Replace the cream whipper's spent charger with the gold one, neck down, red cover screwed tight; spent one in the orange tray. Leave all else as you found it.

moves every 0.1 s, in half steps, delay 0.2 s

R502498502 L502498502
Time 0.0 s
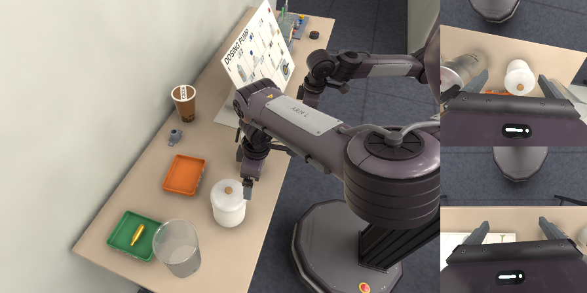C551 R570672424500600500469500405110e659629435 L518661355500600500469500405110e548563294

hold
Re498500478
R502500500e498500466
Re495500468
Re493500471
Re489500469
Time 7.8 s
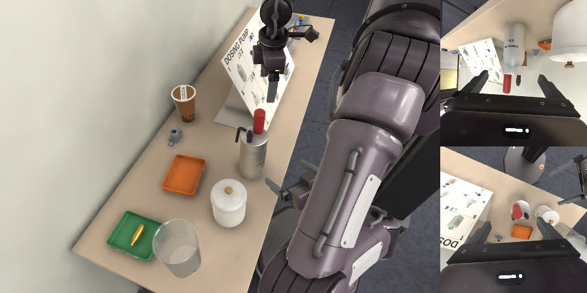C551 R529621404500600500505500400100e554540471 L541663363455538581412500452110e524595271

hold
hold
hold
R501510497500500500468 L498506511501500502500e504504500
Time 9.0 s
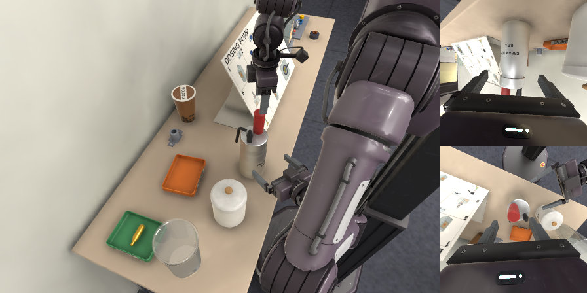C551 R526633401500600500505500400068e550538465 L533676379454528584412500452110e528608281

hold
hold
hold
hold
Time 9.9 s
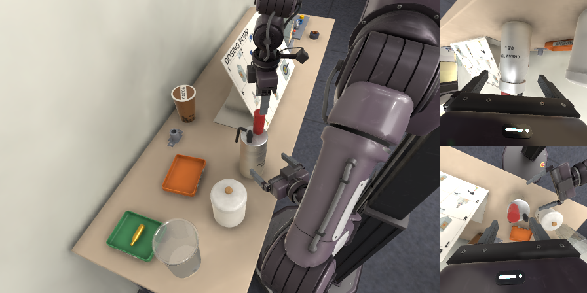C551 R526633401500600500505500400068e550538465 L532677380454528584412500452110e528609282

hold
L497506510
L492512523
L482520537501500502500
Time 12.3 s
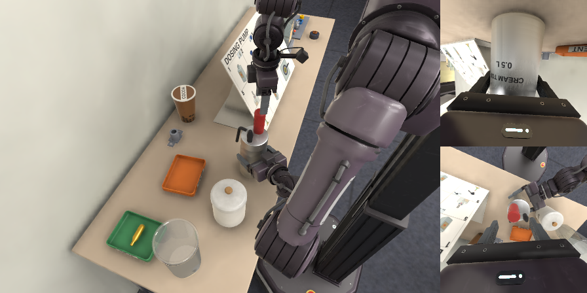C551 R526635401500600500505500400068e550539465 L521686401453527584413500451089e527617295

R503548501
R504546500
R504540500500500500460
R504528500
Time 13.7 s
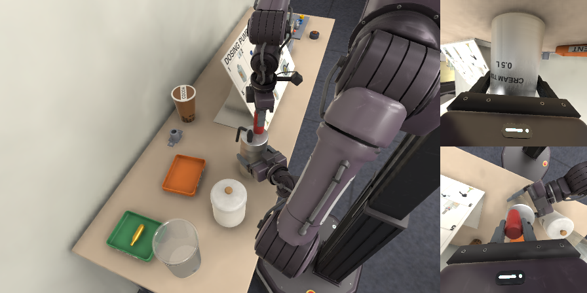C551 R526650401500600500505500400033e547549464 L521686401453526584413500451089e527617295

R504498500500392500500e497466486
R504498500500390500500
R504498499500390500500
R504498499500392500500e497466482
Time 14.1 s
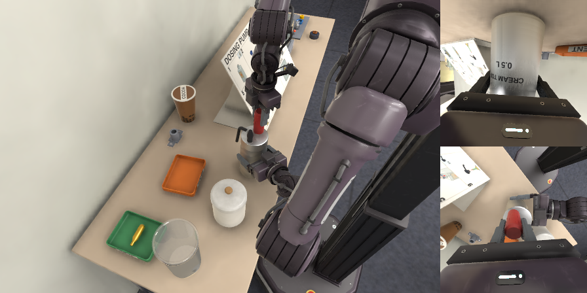C551 R526650401500600500565500424033e546542461 L521686401453526584413500451089e527617295

R504498500500392500500
R504498499500390500500e498468479
R504498499499390498500
R504498500500392500500e501466474
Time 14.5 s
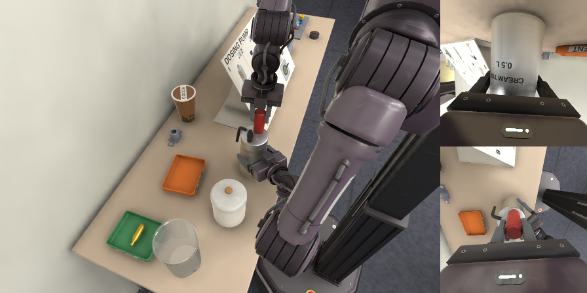C551 R526650401500600500599500486033e546536458 L521686401453527584413500451089e527617295

R504498500500392500500
R504498500500392500500
R504498500500392500500e501468470
R504498500500392500500
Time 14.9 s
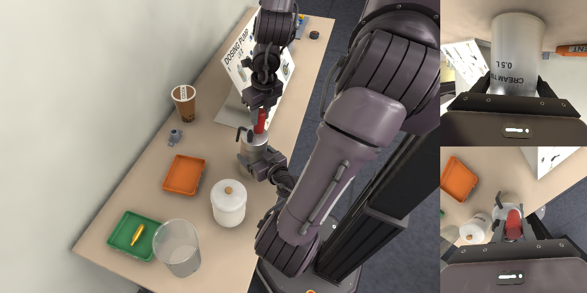C551 R526650401500600500570500572033e546528451 L521686401453527584413500452089e527617295

R504498500500390500500e501488485
R504498500500390500500e500496494
R503498501500392500500e500498496
R503498501500392500500e500502500
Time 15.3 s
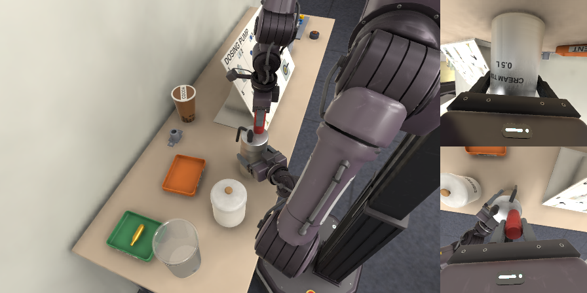C551 R526650401500600500493500600033e546523446 L521686401453526584413500452089e527617295

R504498500500392500500e499500498
R503498501500392500500e499504503
R503498501500390500500e500500500
R503498501500392500500e501498497
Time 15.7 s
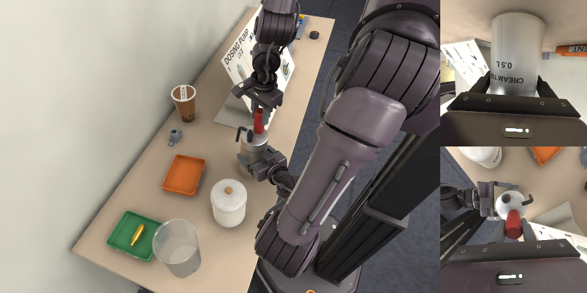C551 R526650401500600500422500562033e546523446 L521686401453527584413500452089e527617295

R503498501500392500500e500500500
R503498501500392500500e499498498
R503498501500392500500e500498500
R503498501500392500515e502494495
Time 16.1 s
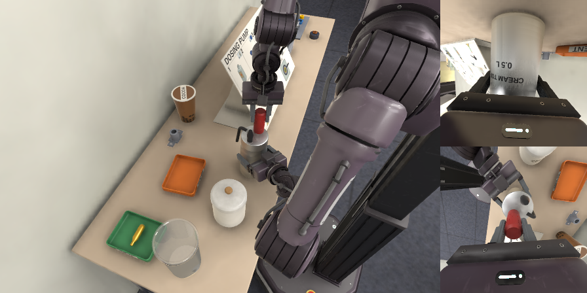C551 R526650401500600500401500484033e546523446 L521686401453527584413500452089e527617295

R503498501500392500500
R503498501500398500500
R503500501500436500500
hold
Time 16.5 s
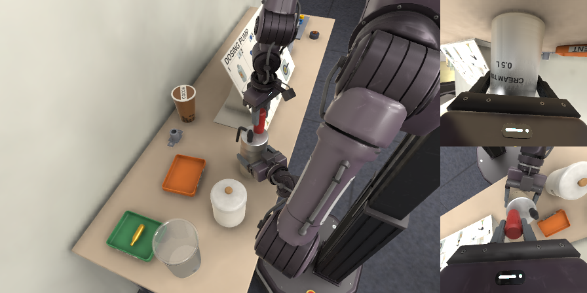C551 R526650401500600500444500417033e547520442 L521686401453527584413500451089e527617295

hold
R503498501
hold
hold
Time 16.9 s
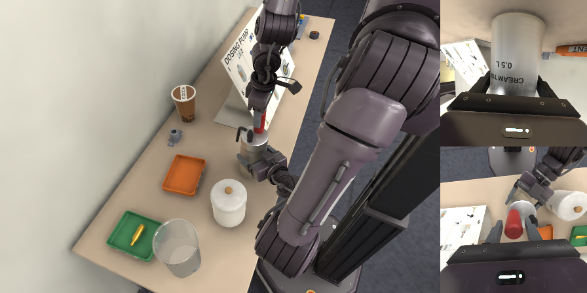C551 R526650401500600500461500408048e547519441 L521686401453527584413500451089e527617295

hold
R502500499498544501500
R502500499500590500500
R503498503500606500500
R503498501501608502500
R503500501500608500500
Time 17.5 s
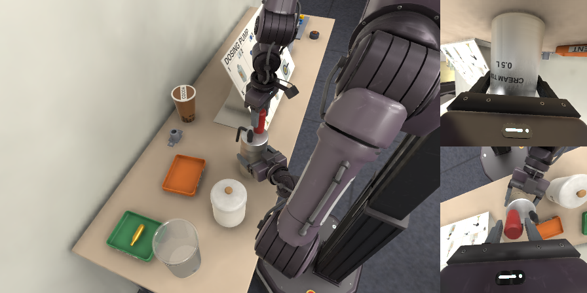C551 R526650401500600500432500426048e547522444 L521686401453527584413500451089e527617295

R503500501500608500500e498528527
R503500501500606500500
R504500499500606500500
R502498499500608500500
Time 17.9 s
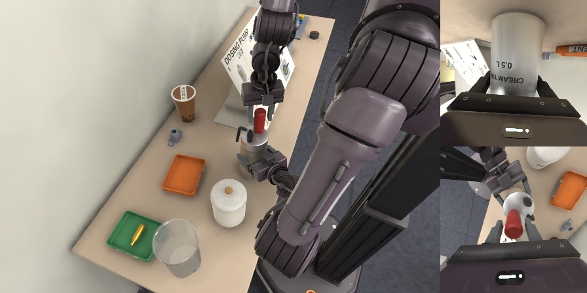C551 R526650401500600500401500511048e546530453 L521686401453527584413500452089e527617295

R503498501500608500500
R503500501500606500500e502530521
R503500501500606500500
R503498501502608499500
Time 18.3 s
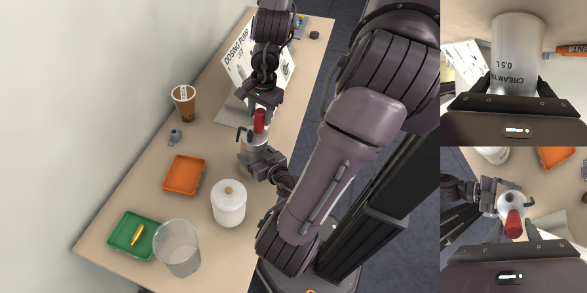C551 R526650401500600500440501580048e546538459 L521686401453527584413500452089e527617295

R503500501502608499500
R503500501501606502500e502528512
R504500499501606502500
R504498499500608500500
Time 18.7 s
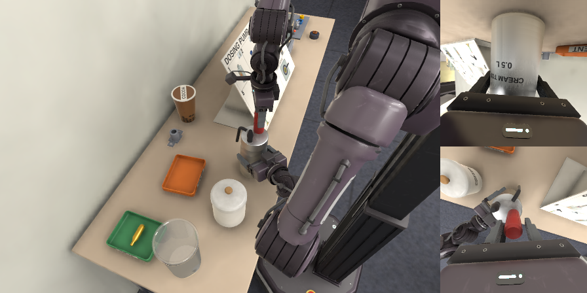C551 R526650401500600500518500598048e547545462 L521686401453527584413500452089e527617295

R503498501500608500500
R503500501500608500500e504522511
R503500501500608500500
R503498501500606500500e501504502
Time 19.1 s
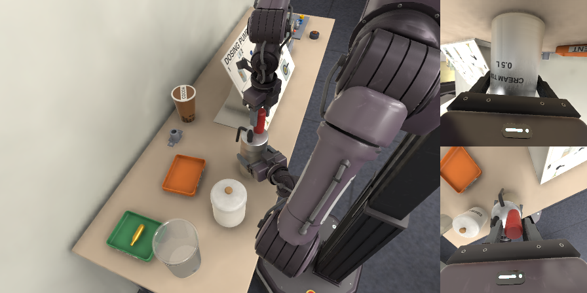C551 R526650401500600500585500553048e548551465 L521686401453527584413500452089e527617295

R502500499500606500500e499500498
R502500499500608500500e499498498
R504498500500608500500e501496502
R503498501500608500500e501502504
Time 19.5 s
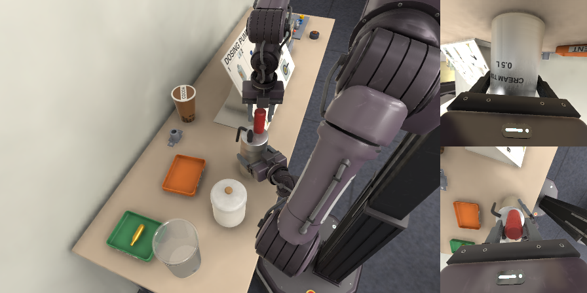C551 R526650401500600500597500474048e548552465 L521686401453527584413500452089e527617295

R503500501500608500500e499500498
R503500501500606500500
R502498499500600500479e503518507
R503498501500568500500
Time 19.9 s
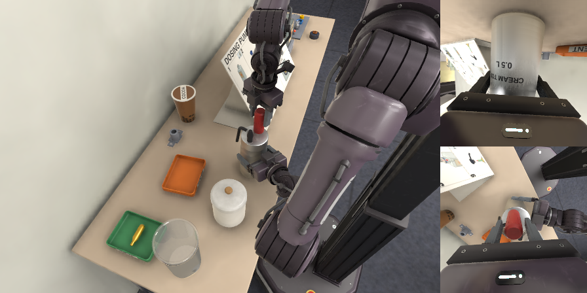C551 R526650401500600500546500411048e548553465 L521686401453527584413500452089e527617295

R503500501500532500500
hold
hold
hold
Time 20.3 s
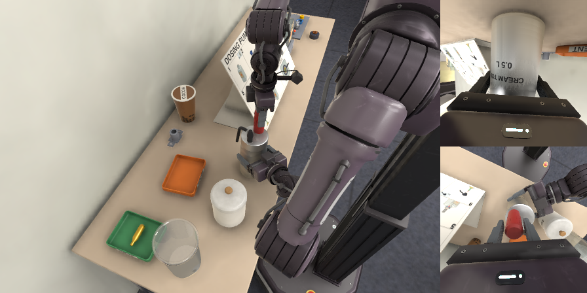C551 R526650401500600500505500400033e548555466 L521686401453527584413500452089e527617295

R503498501
hold
R503498501500500500490
hold
